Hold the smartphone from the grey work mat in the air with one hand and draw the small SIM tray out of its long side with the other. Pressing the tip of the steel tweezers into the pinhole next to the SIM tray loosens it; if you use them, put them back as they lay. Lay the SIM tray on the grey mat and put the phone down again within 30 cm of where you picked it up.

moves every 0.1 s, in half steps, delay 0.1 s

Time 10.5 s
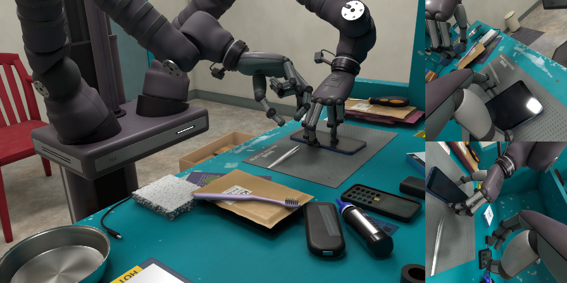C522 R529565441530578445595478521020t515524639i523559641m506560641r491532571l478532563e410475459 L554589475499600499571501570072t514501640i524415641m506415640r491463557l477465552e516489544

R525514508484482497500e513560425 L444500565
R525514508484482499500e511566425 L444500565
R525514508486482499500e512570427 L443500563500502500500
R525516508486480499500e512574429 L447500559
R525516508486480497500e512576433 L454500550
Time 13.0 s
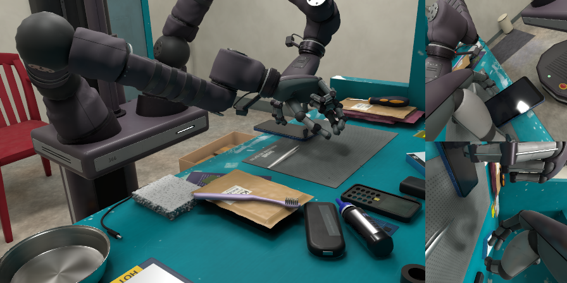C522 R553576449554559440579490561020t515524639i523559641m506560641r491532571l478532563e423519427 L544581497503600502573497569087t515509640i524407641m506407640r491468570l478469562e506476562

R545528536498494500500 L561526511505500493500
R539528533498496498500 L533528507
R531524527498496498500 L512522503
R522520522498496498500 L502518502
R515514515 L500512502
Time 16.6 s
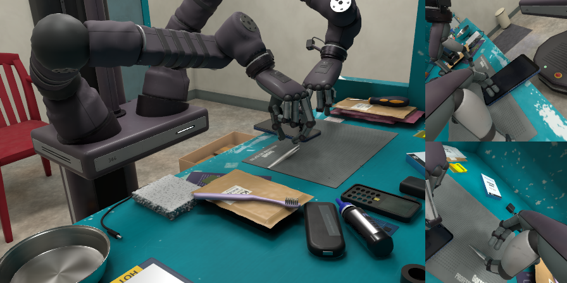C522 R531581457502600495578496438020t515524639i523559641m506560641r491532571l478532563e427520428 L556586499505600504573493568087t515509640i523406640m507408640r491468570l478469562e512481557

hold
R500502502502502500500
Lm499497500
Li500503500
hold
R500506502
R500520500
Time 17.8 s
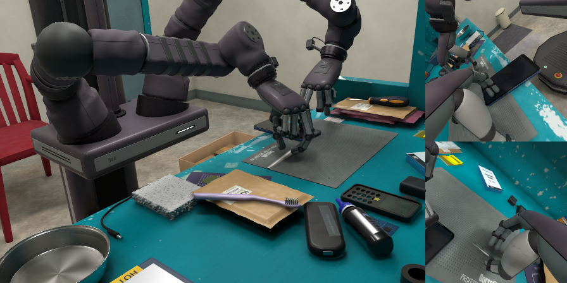C522 R531587457501600499574498433020t515524639i523559641m506560641r491532571l478532563e429523427 L556586499505600504573493568087t515509640i524407641m506407640r491468570l478469562e512481557

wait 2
Li500504501m500498501
hold
Li500505501
Rt500505500i500495500m500495500
Li500505500
Rt500505500i500495500m500494500
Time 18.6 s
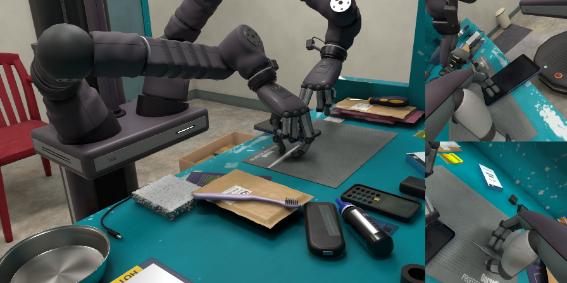C522 R531589457501600499574498433018t515525639i523558641m506558641r491532571l478532563e429524427 L556586499505600504573493568087t515509640i524407641m506408641r491468570l478469562e512481557

Rt500504500i500495500m500495500
Rt500504500i500495500m500495500
Rt500504500i500495500m500494500
Rt500499500i500495500m500500499
R500502502t500503499i500498499m500498498r500500499l500500499
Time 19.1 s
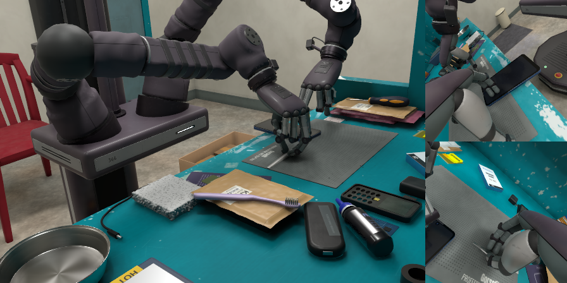C522 R532588457501600499574498433003t515532640i524550641m506550641r491532571l478532563e429524427 L556586499505600504573493568086t515509640i524408641m506408640r491468570l478469562e512481557

Rt500506498i499499498m500497498r500500497l500500498 Li500503501
Rt500507498i499498498m500496499r500500496l500500497
Rl500500497
Rt500503499r500501497l500501497 Li500502500m500497500
R498502502t501504499i500498500m500497499r500501497
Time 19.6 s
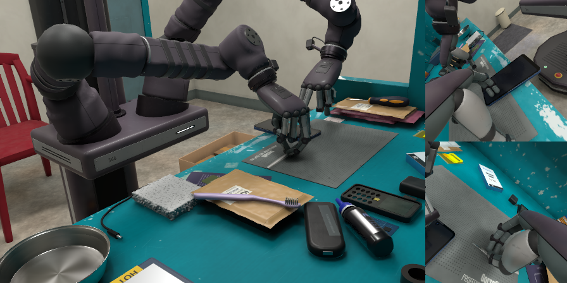C522 R532589457501600499574498433000t515536638i523547639m506548640r491532567l478532560e429524427 L556586499505600504573493568086t515509640i524408641m506407641r491468570l478469562e512481557

Rt501505499r500501497l500501498
Rt501506498i499498499m500496498r500501497l500501498
Rt501507498i499497499l500501498
R500502502t501508497i499497498r500501498l500501498
Rt501509497m499495497r500501498l500501498
Rt501510497i499496498m499494497r500501498 Li500502501
Rt501511496r500501498l500500498 Lm501498501
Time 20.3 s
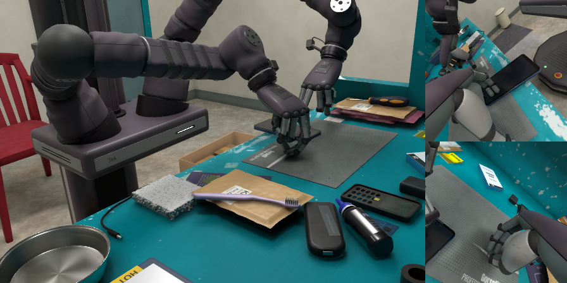C522 R532589457501600499574498433000t515537638i523546639m506548640r491535561l478535554e429524427 L556586499505600505573493568086t515509640i524408640m506407640r491468570l478469562e512481557

Rt501512496i499495498m500493496l499500498
Rr500501498l499501499
Rl500501499
R500502502 Lm500498501
Li500501501
hold
hold
Li500501500m500499501
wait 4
Lm500499500
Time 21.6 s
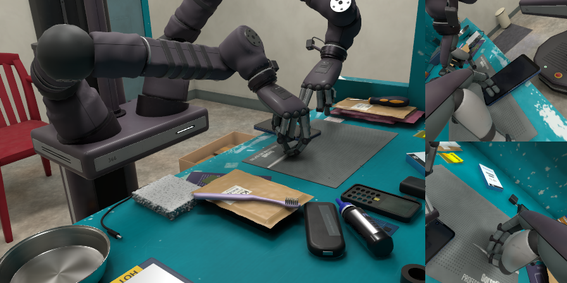C522 R532589457501600499574498433000t515537638i523546639m507547640r491536558l477536552e429524427 L556586499505600504573493568086t515509640i524408640m506407640r491468570l478469562e512481557

Li499500500
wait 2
R500498502 Li500500501
R498494502
R498488502
R498484504 Lm500500501
R493484515502504498500
R489484529504508496500
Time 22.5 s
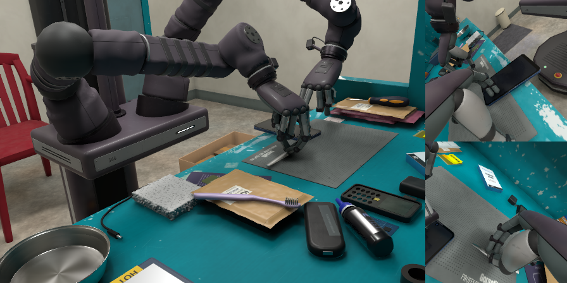C522 R531587457501600499574499433000t515537638i523546639m507548640r491536558l477536552e429523428 L556586499505600505573493568087t515509640i524408641m506407640r491468570l478469562e512481557

R484492546505510493500
R485500552505510493500 Li500499500
R490506547505510493500
R497510538504508496500e518518502
R500508524504506498500e516516503 Lm501500501
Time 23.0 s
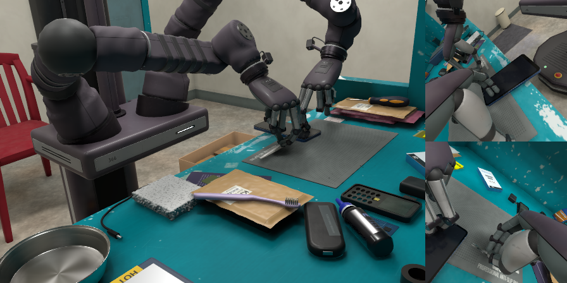C522 R529586466506600502569498428000t515537638i523546639m507548640r491536558l477536552e430522428 L556586499505600504573493568087t515509640i524408640m506407640r491468570l478469562e512481557

hold
hold
hold
hold
R509498505
R515498509 Lm500501501
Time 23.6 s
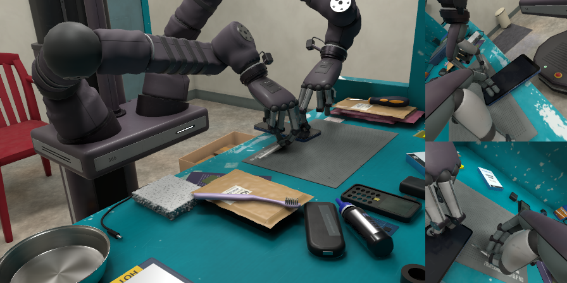C522 R529587468506600504568498427000t515537638i523546639m507548640r491536558l477536552e431523429 L557586499505600504573493568087t515509640i524408640m507407640r491468570l478469562e512481557

R515498509
R511498507
Li500498501
R502500504
hold
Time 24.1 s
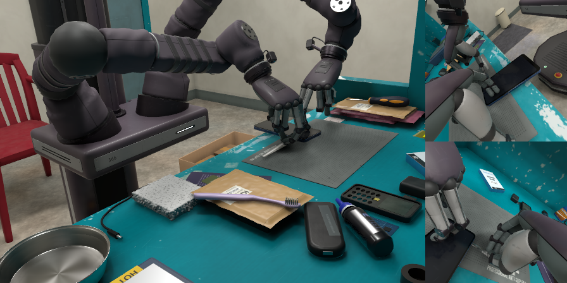C522 R532587469506600504568498427000t515537638i523546639m507548640r491536558l477536552e433523430 L557586499505600504573493568087t515509640i524408641m506407641r491468570l478469562e512481557

Li500498500
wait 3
R500500504
hold
hold
R499502506
Li500497500
hold
hold
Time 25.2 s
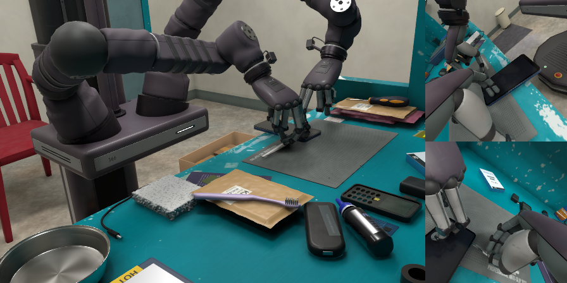C522 R532587469506600504568498427000t515537638i523546639m507547640r491536558l477536552e434523430 L556586499505600504573493568086t515509640i524408641m506407641r491468570l478469562e512481557

Lm500501500
R502500502
hold
Lm500502501
R500500504
R499500506
hold
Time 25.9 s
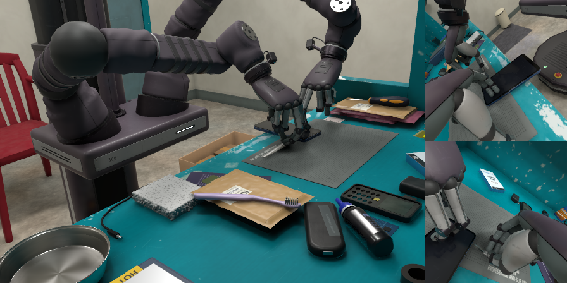C522 R532587469506600504568498427000t515537638i523546639m507547640r491536558l477536552e434523430 L557586499505600505573493568086t515509640i524408640m506407640r491468570l478469562e512481557

hold
R500500504
R502500502
Li500496501
hold
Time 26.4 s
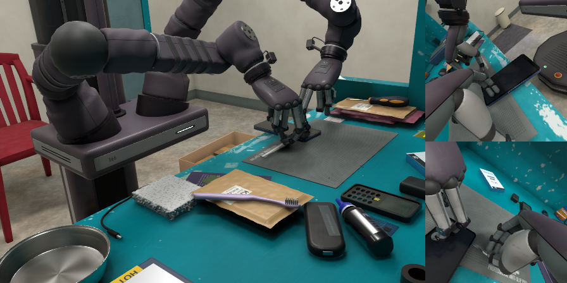C522 R532587469506600504568498427000t515537638i523546639m507547640r491536558l477536552e434523430 L557586499505600504573493568086t515509640i524408640m506407640r491468570l478469562e512481557

R500500504
R498500504 Li500496500
R499500506
R498500504
hold
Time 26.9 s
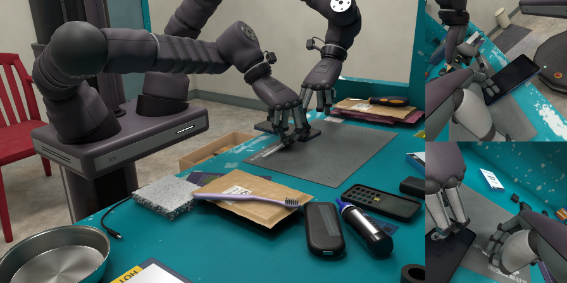C522 R532587470506600504568498427000t515537638i523546639m507547640r491536558l477536552e434523430 L557586499505600505573493568086t515509640i524408641m506407641r491468570l478469562e512481557

R502500502
hold
hold
Li500495500
R498500504
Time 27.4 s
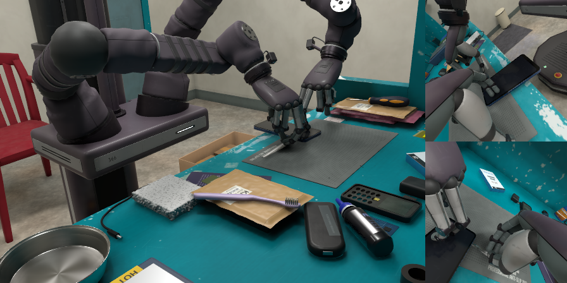C522 R532587469506600504568498427000t515537638i523546639m507548640r491536558l477536552e434523430 L557586499505600504573493568086t515509640i524408641m506407641r491468570l478469562e512481557

Lm500501500
hold
R500500502
R502502502
hold
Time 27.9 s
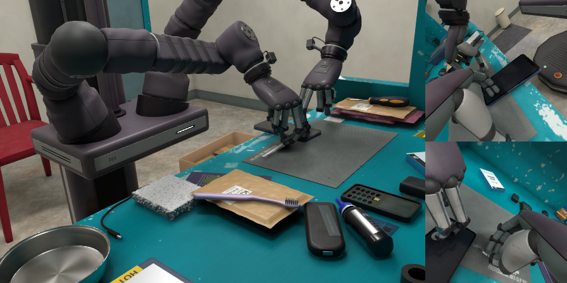C522 R532587470506600504568498427000t515537638i523546639m507547640r491536558l477536552e434523430 L557586499505600505573493568086t515509640i524407641m506407640r491468570l478469562e512481557

R500500502
hold
R498498504
hold
hold
Li500495500
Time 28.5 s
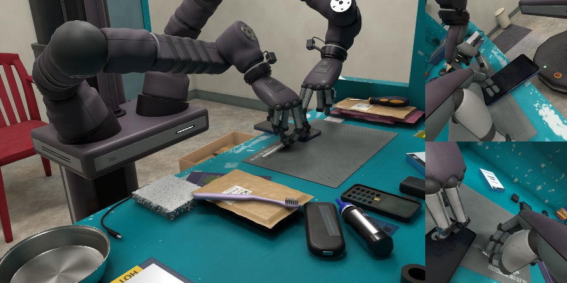C522 R532587470506600504568498427000t515537638i523546639m507547640r491536558l477536552e434523430 L557586499505600505573493568086t515509640i524407641m506407640r491468570l478469562e512481557

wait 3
R502500502
hold
R502500500
hold
R500498502
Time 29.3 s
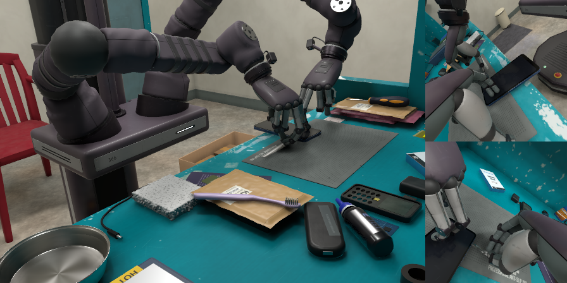C522 R532587469506600504568498427000t515537638i523546639m507548640r491536558l477536552e434523430 L557586499505600505573493568086t515509640i524407640m506407640r491468570l478469562e512481557

Lm499501501
R498498504
R497500506
R498500504
R500500502 Lm500501501
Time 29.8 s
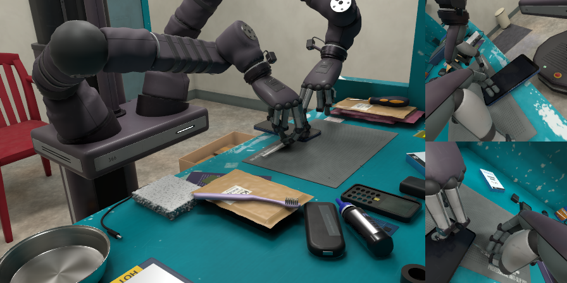C522 R531587470506600504568498427000t515537638i523546639m507547640r491536558l477536552e434523430 L557586499505600505573493568086t515509640i523407640m506407640r491468570l478469562e512481557

R502500500
R504500500
R502500502
R500500502
R496500504
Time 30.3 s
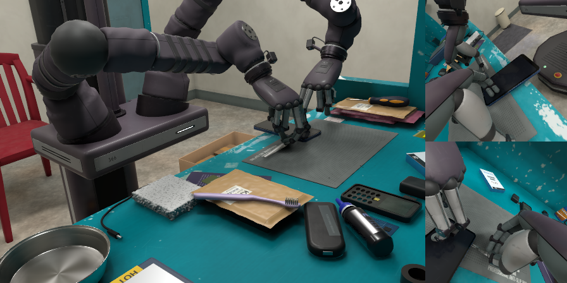C522 R532587469506600504568498427000t515537638i523545639m507548640r491536558l477536552e434523430 L557586499505600505573493568086t515509640i524407640m506408640r491468570l478469562e512481557

hold
Lm500500501
R500500502
R502500500
hold
